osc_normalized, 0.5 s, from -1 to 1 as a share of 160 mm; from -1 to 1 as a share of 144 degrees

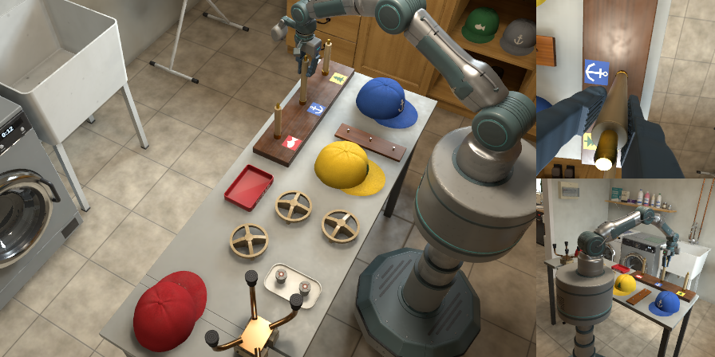R 744 -34 192, -1 0 -100, 100 5 -1, 24. Base. Camera -143 1102 1422, 41 -44 -80, -73 -68 0

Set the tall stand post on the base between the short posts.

[-0.071, -0.046, -0.001, -0.005, 0.001, -0.445, 1.00, 0.000, 0.000, 0.000]
